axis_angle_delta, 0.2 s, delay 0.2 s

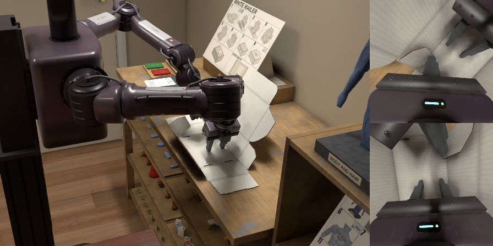R 504 -21 18, 1 38 -92, 100 -1 0, 40. L 531 53 36, 35 -33 -88, -80 -59 -9, 0. Base. Camera -90 -1219 829, 33 82 -48, 93 -37 1

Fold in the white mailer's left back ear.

right position: -0.2 -0.1 -0.9; rotation: -0.82 0.44 0.37 0.5; gripper: 4.0
left position: -1.4 2.7 1.4; rotation: -0.98 0.13 -0.18 0.3; gripper: 2.0
base: 0.0 0.0 0.0
